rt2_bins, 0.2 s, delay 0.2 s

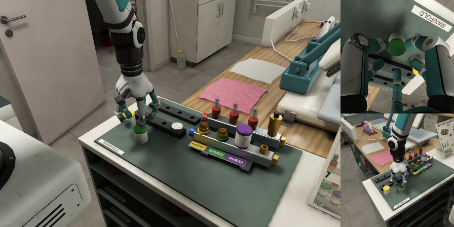R 513 112 100, 0 0 -100, 57 82 0, 54, tips 0 -35 146, 33 -10 146, 20 28 146, -21 28 146, -33 -10 146. Base. Camera 40 -318 538, 69 46 -56, 53 -85 -3

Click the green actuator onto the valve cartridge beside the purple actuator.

0 128 128 116 128 128 128 184 128 133 128 123 130 128 124 124 128 131 124 128 133 129 128 128 128 128
